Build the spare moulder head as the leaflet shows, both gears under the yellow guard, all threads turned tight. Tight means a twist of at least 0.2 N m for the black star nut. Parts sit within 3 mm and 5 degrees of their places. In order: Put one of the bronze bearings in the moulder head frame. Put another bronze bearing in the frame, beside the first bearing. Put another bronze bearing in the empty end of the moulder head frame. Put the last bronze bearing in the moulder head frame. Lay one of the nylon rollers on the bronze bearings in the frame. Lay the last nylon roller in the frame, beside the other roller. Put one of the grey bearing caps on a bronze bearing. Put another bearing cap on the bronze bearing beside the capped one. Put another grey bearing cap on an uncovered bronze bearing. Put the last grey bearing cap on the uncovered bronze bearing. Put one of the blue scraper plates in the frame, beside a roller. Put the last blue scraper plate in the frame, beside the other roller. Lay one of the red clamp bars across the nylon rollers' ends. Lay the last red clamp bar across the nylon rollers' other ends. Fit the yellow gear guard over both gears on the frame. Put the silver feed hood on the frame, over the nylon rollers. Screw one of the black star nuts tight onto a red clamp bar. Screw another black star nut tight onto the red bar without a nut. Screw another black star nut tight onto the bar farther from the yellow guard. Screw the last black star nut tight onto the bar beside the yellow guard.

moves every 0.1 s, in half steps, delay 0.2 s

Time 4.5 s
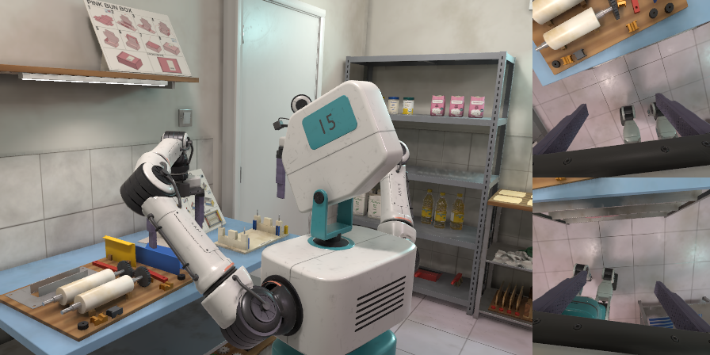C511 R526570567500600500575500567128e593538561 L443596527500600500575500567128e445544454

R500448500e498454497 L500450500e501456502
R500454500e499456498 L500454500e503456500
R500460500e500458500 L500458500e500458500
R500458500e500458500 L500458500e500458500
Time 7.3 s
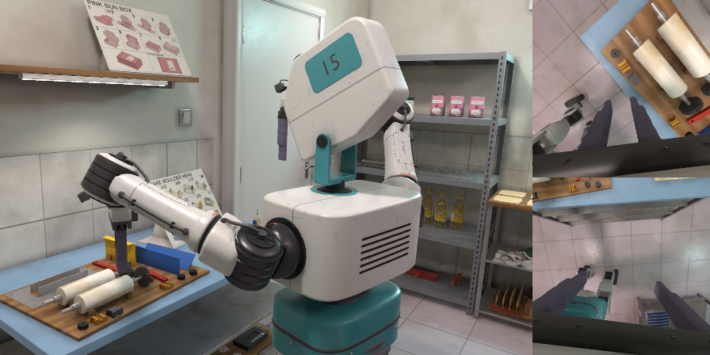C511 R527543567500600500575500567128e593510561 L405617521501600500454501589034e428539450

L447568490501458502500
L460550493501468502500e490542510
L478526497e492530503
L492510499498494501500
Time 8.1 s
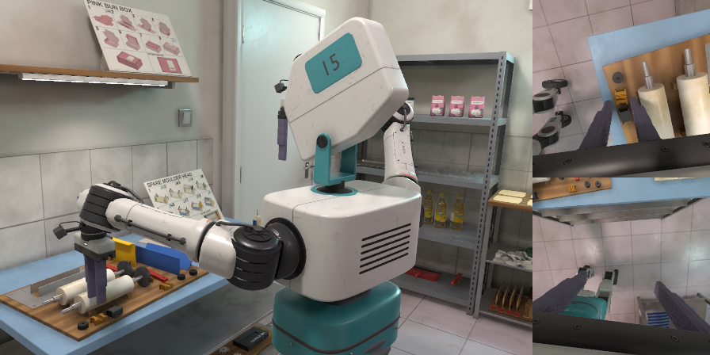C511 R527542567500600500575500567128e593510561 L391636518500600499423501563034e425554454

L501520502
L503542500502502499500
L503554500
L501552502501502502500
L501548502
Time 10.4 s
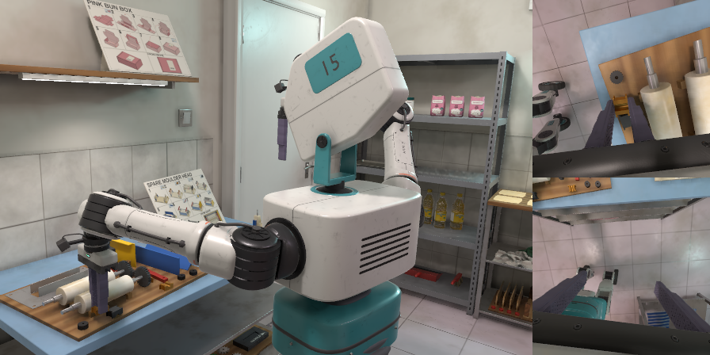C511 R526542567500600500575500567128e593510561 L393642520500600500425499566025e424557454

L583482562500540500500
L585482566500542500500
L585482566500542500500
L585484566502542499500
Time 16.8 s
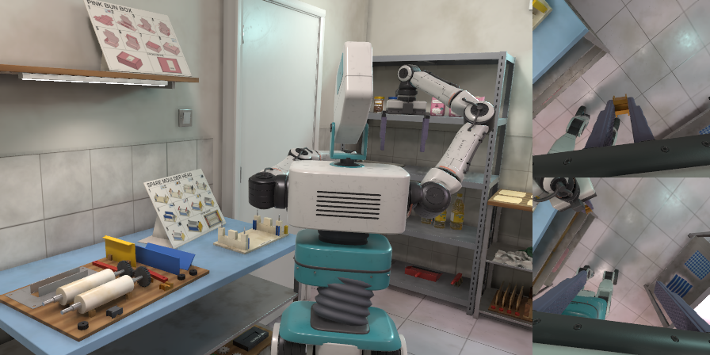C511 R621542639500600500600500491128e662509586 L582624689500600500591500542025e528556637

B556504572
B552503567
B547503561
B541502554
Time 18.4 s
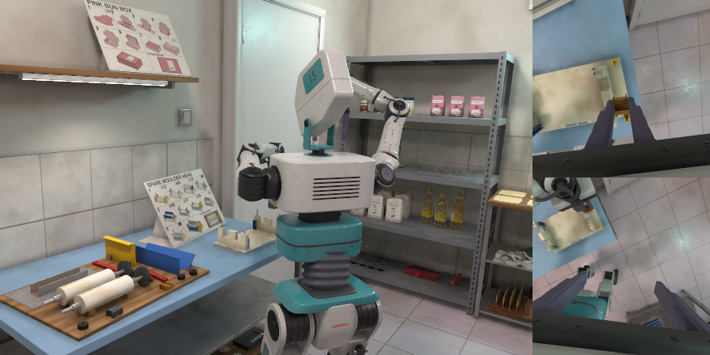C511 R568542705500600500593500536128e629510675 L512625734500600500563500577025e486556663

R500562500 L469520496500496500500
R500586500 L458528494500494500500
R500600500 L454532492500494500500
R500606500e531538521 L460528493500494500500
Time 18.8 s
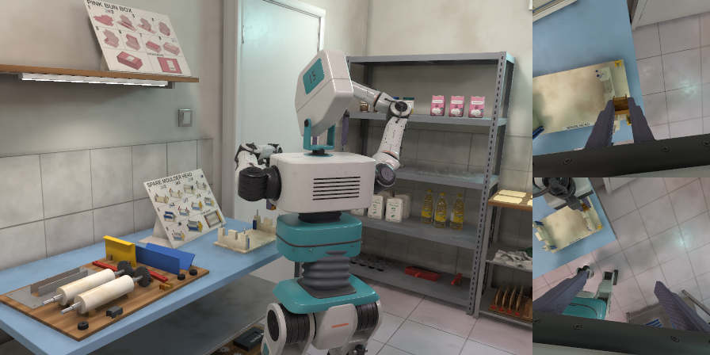C511 R568551705500600500593500536128e633513677 L507627733500600500562500579025e480556662

R500608500e527540522 L468522494
R500608500e522536519 L483512498500498500500
R502608499e519534518
R506606498e516534518
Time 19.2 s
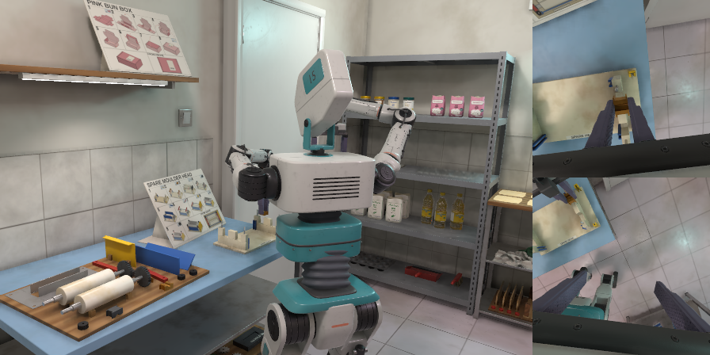C511 R568572705500600500594500535128e638519680 L500633732500600500559500581025e474558662

R513606497e519536515
R529600498e530542510
R547590499e546550500
R572570498
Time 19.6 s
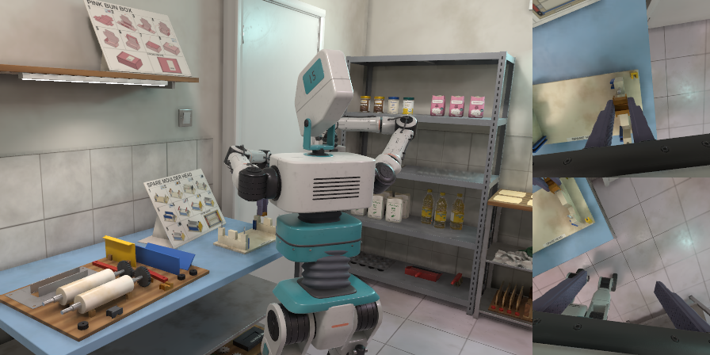C511 R571598705500600500593500535128e644529684 L499633732500600500559500581025e474558661

R590548496
R601526493
R606512490
R607506481
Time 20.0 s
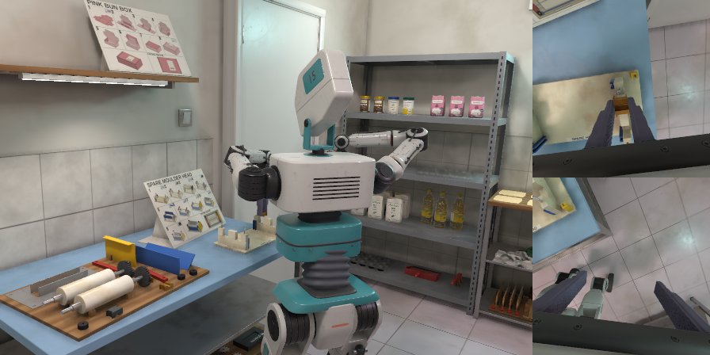C511 R587612704499600500593501535128e661542677 L499633732500600500559500581025e474558661

R606508474
R604508465
R601506461
R582504462e515596441
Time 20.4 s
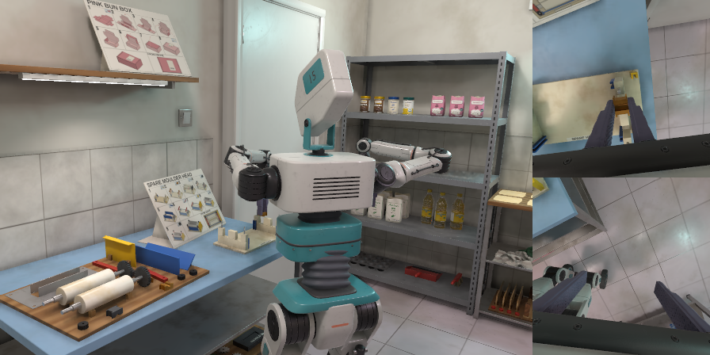C511 R607614701498600501593501535128e673559665 L499633732500600500559500581025e474558661

R564504466e515544438
R560504469e516510435
R558502468e513500432
R557502469e511498431
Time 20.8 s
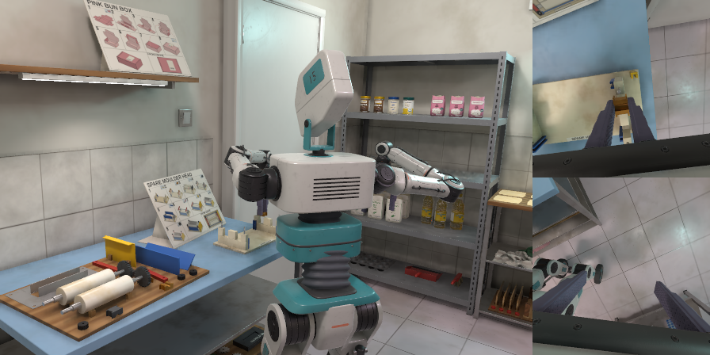C511 R624615693498600501594501535128e678581650 L499633732500600500559500581025e474558661

R539500478e506496452
R516500491
hold
R498500501499500498500
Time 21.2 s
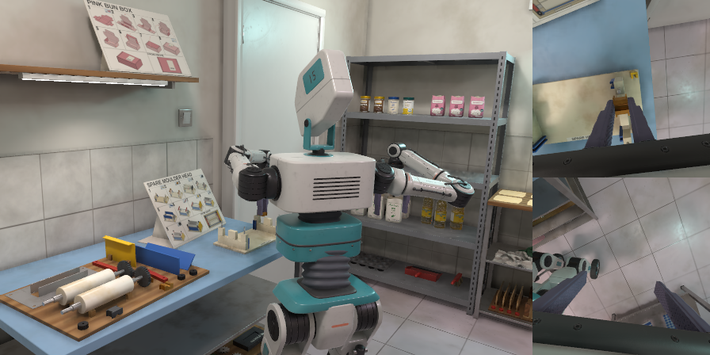C511 R636616687499600501594501535128e681581636 L499633732500600500559500581025e474558661

hold
R500500500
L498510501
L497524502500498500500
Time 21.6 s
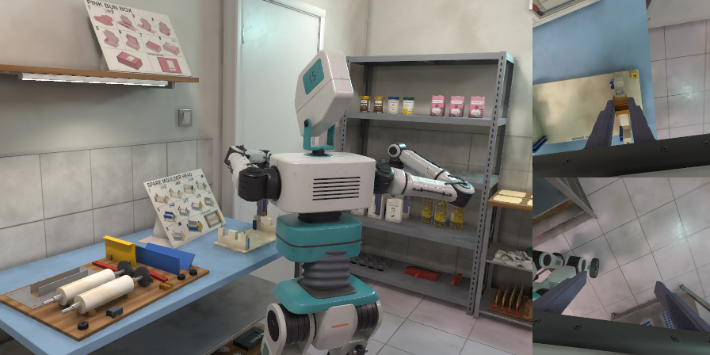C511 R636616687500600500594500535128e681581636 L499633732500600500559500581025e474558661

L497534502
L498536501
L500532500
L500528500
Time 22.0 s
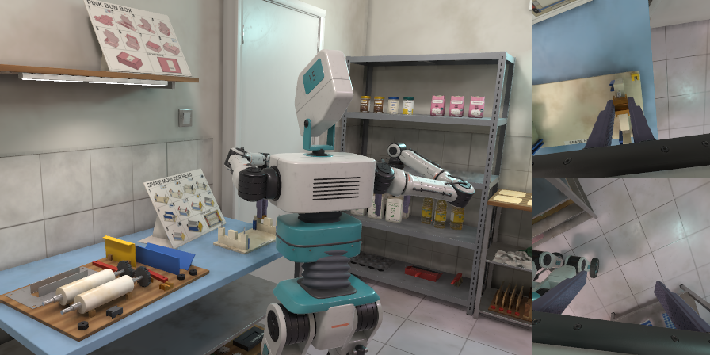C511 R636616687500600500594500535128e681581636 L499638732500600500558500581025e474561662

L500518500
hold
hold
L500504500500500500510
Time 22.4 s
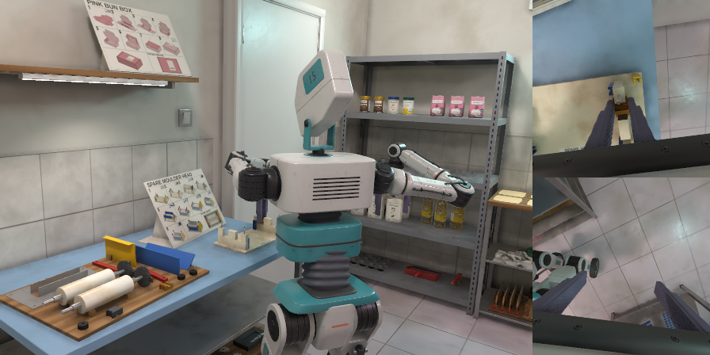C511 R636616687500600500594500535128e681581636 L499643732500600500558500581025e474564662

L500504500500500500509
hold
hold
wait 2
L500492500
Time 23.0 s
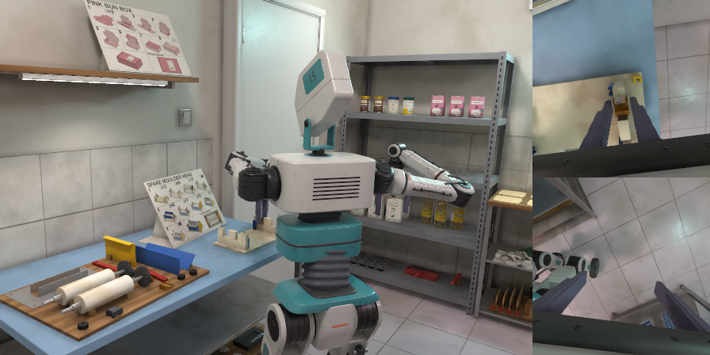C511 R636616687500600500594500535128e681581636 L499644732500600500558500581034e474564662

L500470500
L499446498
L495434494500498500500
L486434485500496500500
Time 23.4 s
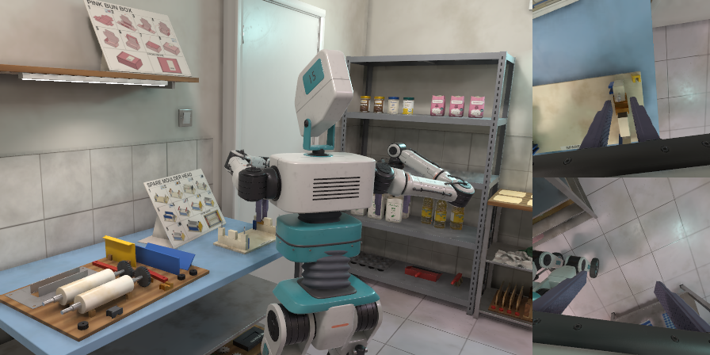C511 R636616687500600500594500535128e681581636 L499640732500600500558500581034e474563662

L474446469500492500500
L456464453500488500500
L442482434499484498500e409464454
L432494421499482498500e405464442
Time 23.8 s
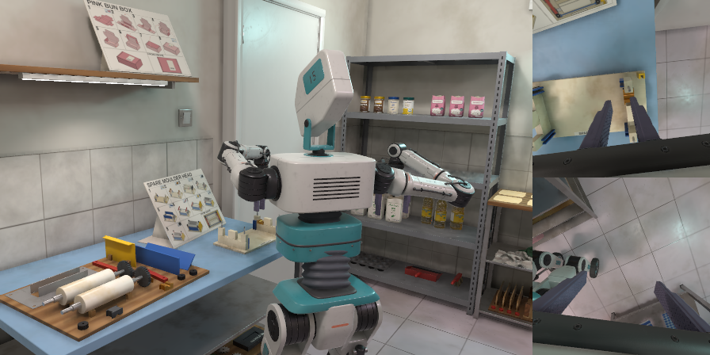C511 R636616687500600500594500535128e681581636 L495627727500600501554500584034e467554659

L428500416499480498500
L427502415497478500500
L427502418497476500500
L427502418497476500500
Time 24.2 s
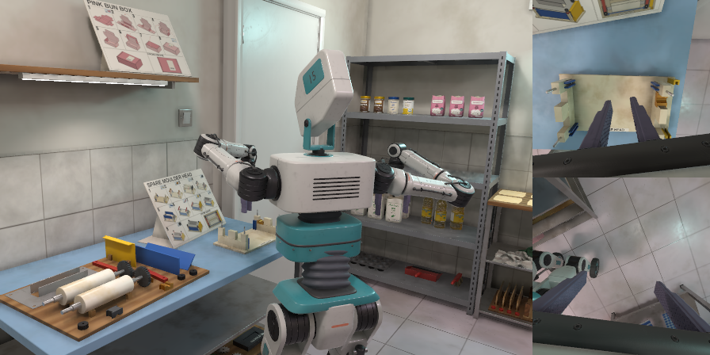C511 R636616687500600500594500535128e681581636 L478625708500600501540499592034e442545642

L425500419498476501500
L424500420498474501500
L422500421497474500500e449500413
L419502424497474500500e455506411
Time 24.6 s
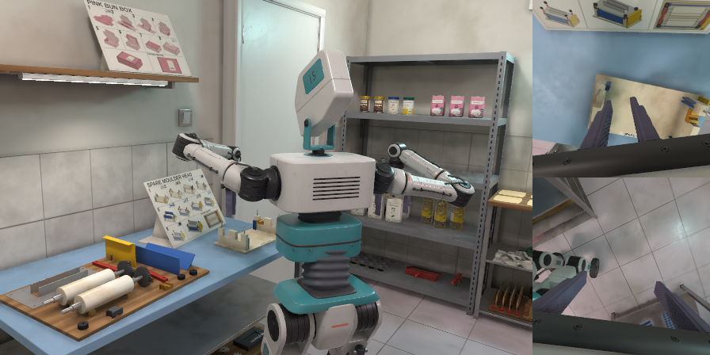C511 R636616687500600500594500535128e681581636 L462625691500600501522499598034e428545624

L417508428498472501500e462510411
L415512432498472501500
L411512437498472501500
L408514439498472501500
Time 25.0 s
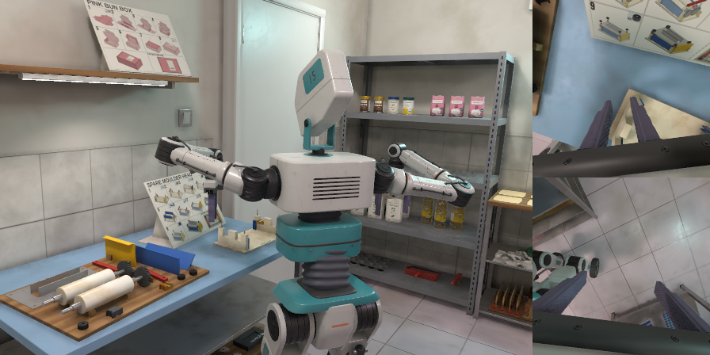C511 R636616687500600500594500535128e681581636 L446627676500600501504499600034e421546609

L406516446498472501500
L404516450498472501500
L402516454500472500500
L400514455500472500500
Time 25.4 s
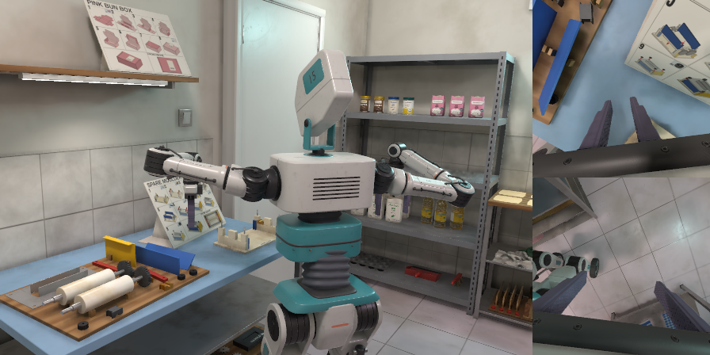C511 R636616687500600500594500535128e681581636 L426630664500600501483500599034e416553591

L397514461498474501500
L396514463498474501500
L396514466498474501500
L397514468500476503500
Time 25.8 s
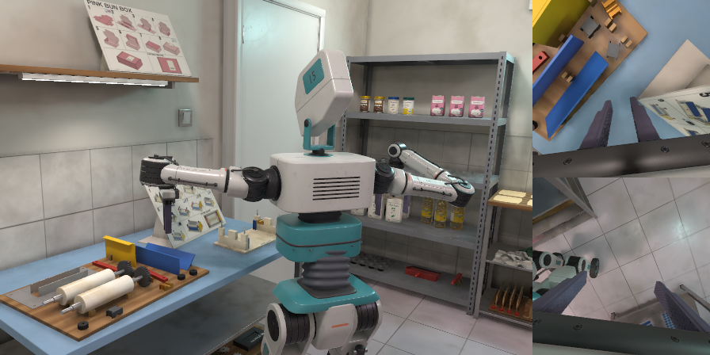C511 R636616687500600500594500535128e681581636 L401633654501600500461500592034e415559580

L397516468500478503500
L400520468501478502500
L404530470501480502500
L412536474500484503500
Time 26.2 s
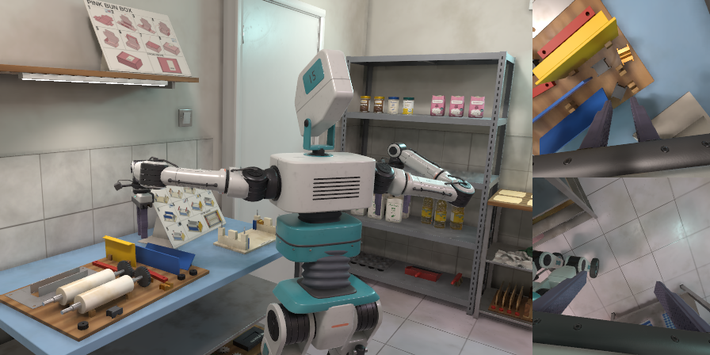C511 R636616687500600500594500535128e681581636 L382636647501600500447500585034e415561580

L427534480498486501500
L447526487500490503500
L474512495
L493502498
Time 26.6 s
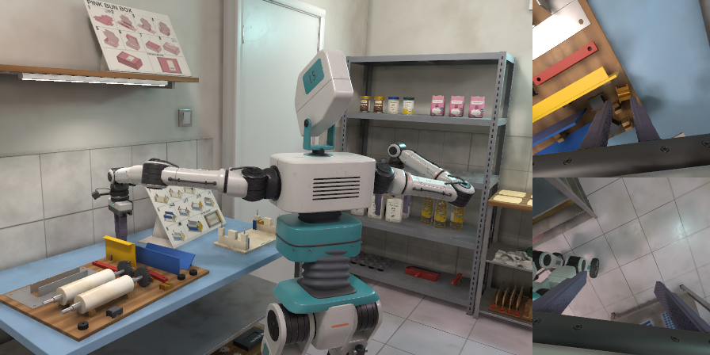C511 R636616687500600500594500535128e681581636 L363644641501600500436501577034e414563588

L500500500500500500500
hold
hold
L497510500500490500500
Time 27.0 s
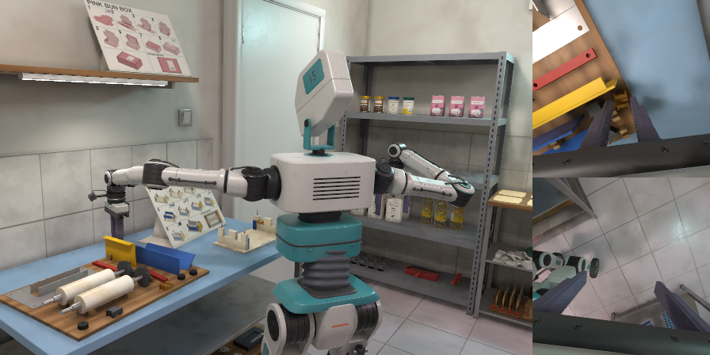C511 R636616687500600500594500535128e681581636 L362644641500600500436500577034e414563589

L495520496500480500500e500502507
L496534498500484500500e502502509
L499538498
L499526498
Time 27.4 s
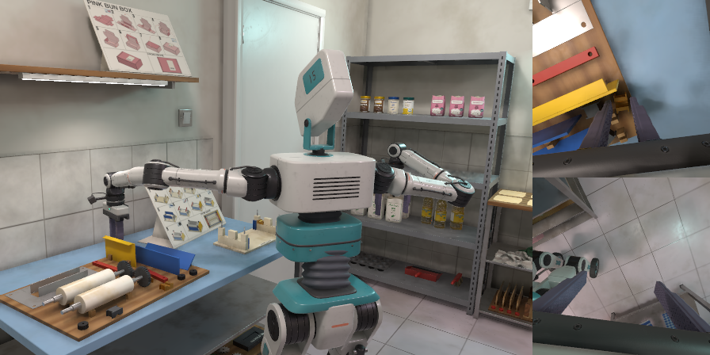C511 R636616687500600500594500535128e681580636 L361648641500600500429500570034e414564590

hold
L500500500
hold
L500500500500500500466
hold
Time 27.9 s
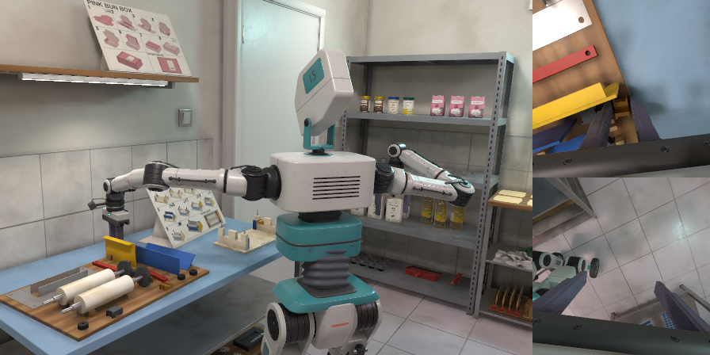C511 R636616687500600500594500535128e681580636 L361652641500600500429500570034e414565591

hold
hold
L500496500
L500474500
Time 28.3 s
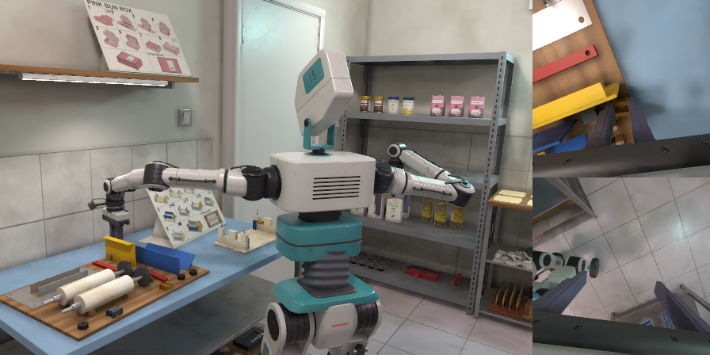C511 R636616687500600500594500535128e681580636 L361652641500600500429500570025e414565591

L503450500
L515438506500502500500
L529438511500506500500
L554452521500510500500
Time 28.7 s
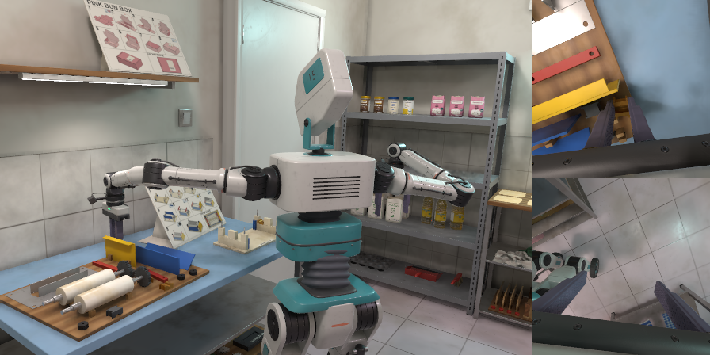C511 R636616687500600500594500535128e681580636 L362645641500600500429500570025e414563590

L577470529500514500500
L591480533500518500500
L598484536500520497500
L602486538500522497500
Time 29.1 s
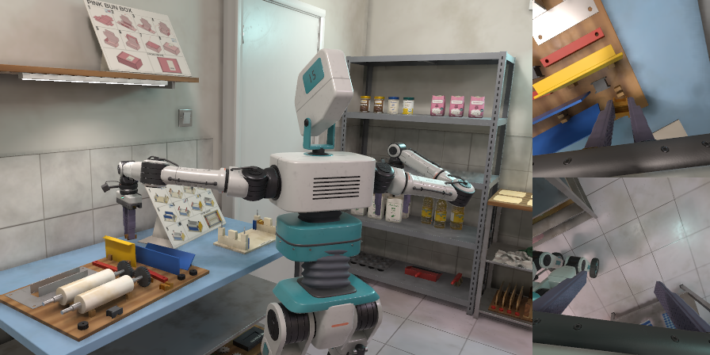C511 R636616687500600500594500535128e681580636 L375636646499600500435499576025e414560583

L604486537499524498500e501490502
L604486537499524498500e501484512
L602486538500526497500e501486517
L602486538500526497500e501486527
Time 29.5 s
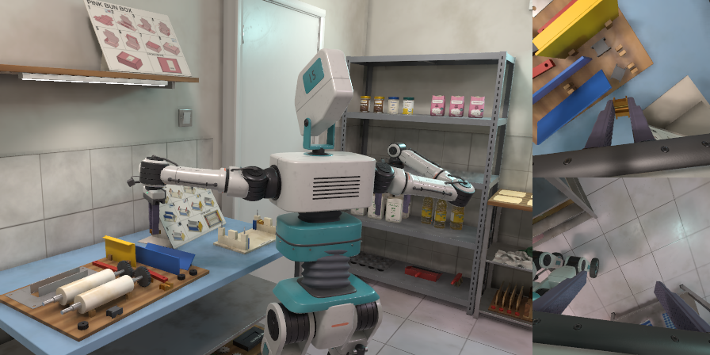C511 R636616687500600500594500535128e681580636 L397633654499600500449500586025e415560581

L600486539500526497500e502480536
L600486542500528500500
L601484543500530500500
L600484545500530497500
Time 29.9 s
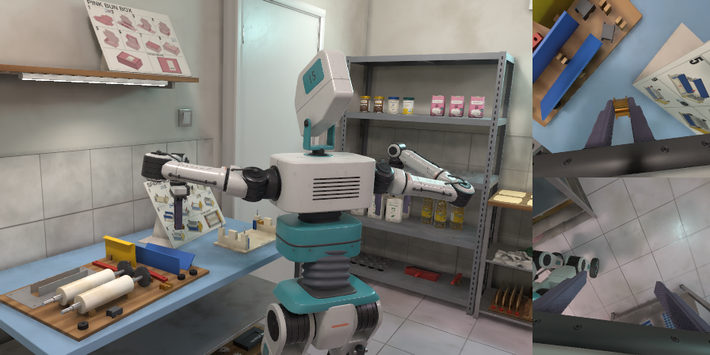C511 R636616687500600500594500535128e681581636 L419630662500600500467500594025e415556586

L596486547500530497500
L596486550502530499500e519472571
L596486553502530499500e527468578
L593488555500530500500
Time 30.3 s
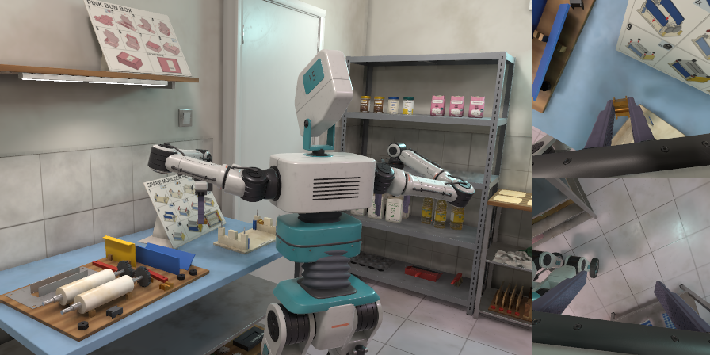C511 R636616687500600500594500535128e681581636 L440627672500600500489500599025e417551599

L592494558500530500500
L591498559502530499500
L589500560500528497500
L589502563502528499500
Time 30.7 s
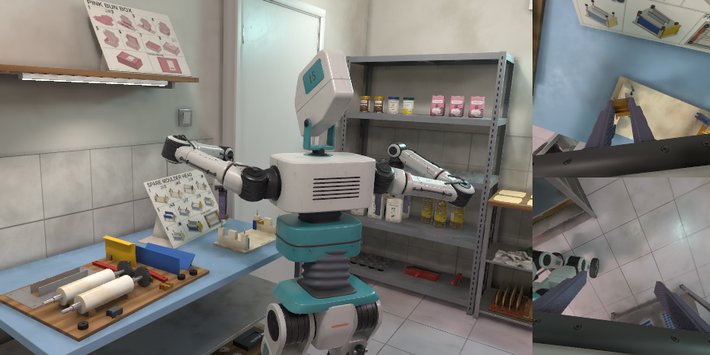C511 R636616687500600500594500535128e681581636 L463625686499600500515500599025e426545622

L588502566502528499500e561498579
L588502566502526499500e568498576
L585502566502524499500
L585504566503524500500
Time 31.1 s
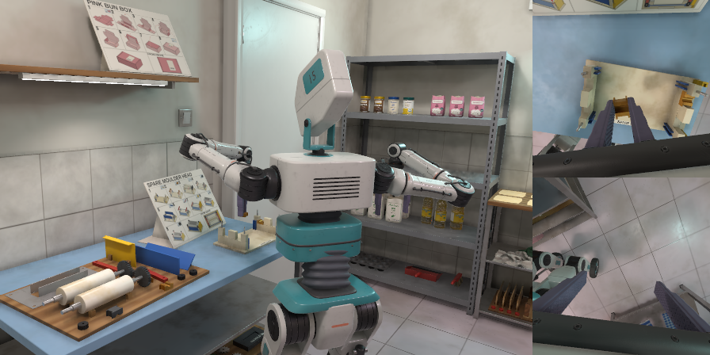C511 R636616687500600500594500535128e681581636 L480625698500600499533501594025e436545636

L585504566502524499500
L584502564500522500500
L579502560501520502500
L565506549503516500500
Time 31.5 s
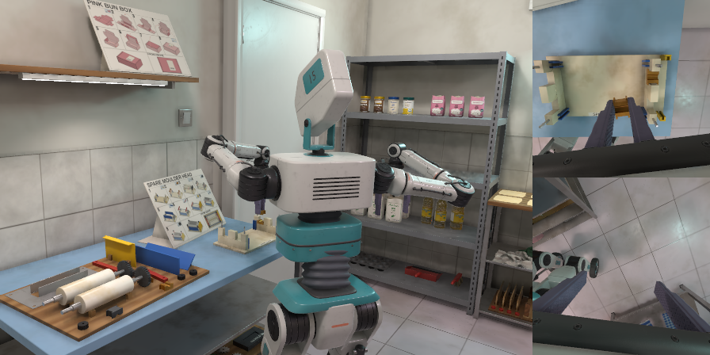C511 R636616687500600500594500535128e681581636 L501626714500600499551501586025e458549654

L545510536503510500500
L524526522502506499500
L510538510
L502530503
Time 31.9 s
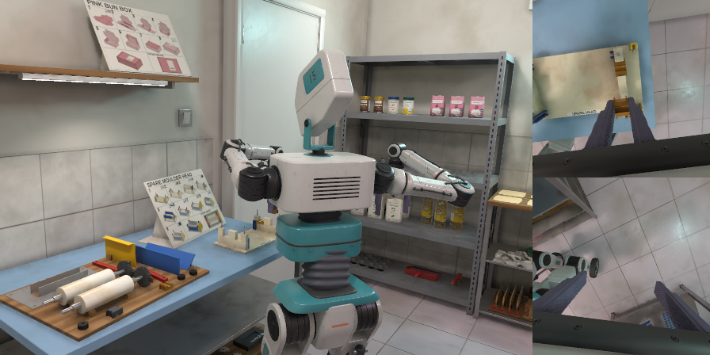C511 R636616687500600500594500535128e681581636 L512629722500600499559501581025e471554660

L498510501
hold
hold
L499514498
L500530497
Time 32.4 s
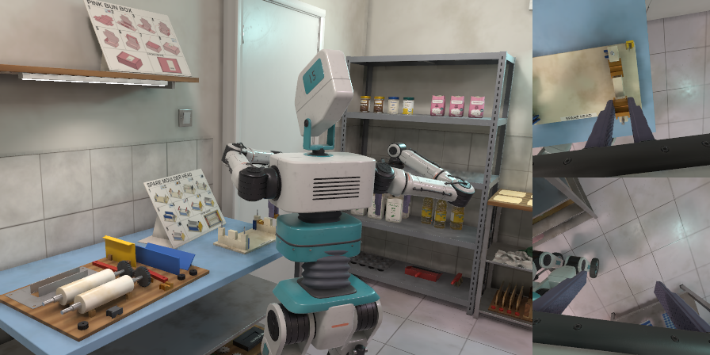C511 R636616687500600500594500535128e681581636 L512633722500600500559500581025e471556660

L500538497
L500536500
L500532500
L500526500
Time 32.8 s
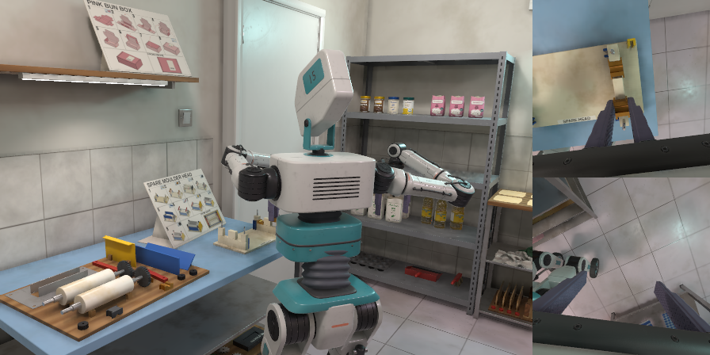C511 R636616687500600500594500535128e681581636 L512639722500600500559500581025e471559661

L501514502
hold
hold
hold
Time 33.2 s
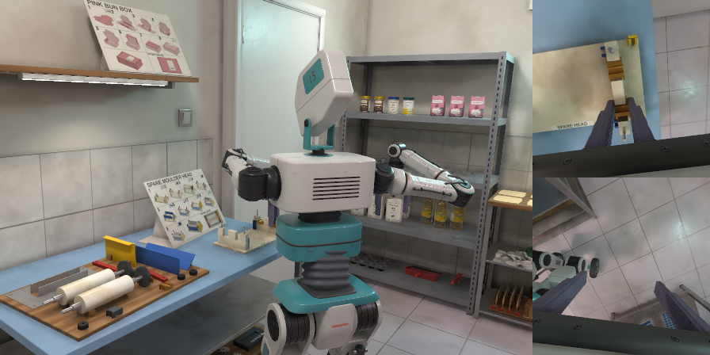C511 R636616687500600500594500535128e681581636 L512644722500600500559500581025e471561661

L499500498500500500510
L499500498500500500509
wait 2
L500488500
L500462500
